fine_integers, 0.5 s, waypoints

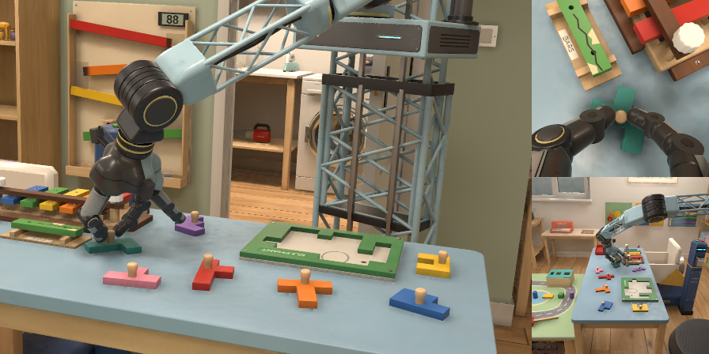R 811 -12 39, -12 -46 -88, -99 10 9, 12, tips 0 -18 176, 30 124 158, 0 17 178, -30 124 158. Camera 1534 885 388, -77 -60 -21, -62 78 6
81069,-1189,3860,18298,-19842,3640,1222,0,-1804,17627,3034,12411,15758,0,1748,17834,-3034,12414,15755

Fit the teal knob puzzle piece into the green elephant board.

81003,-1196,4887,18296,-19830,3611,0,0,-1403,17432,3034,11379,16553,0,955,17538,-3034,11381,16551
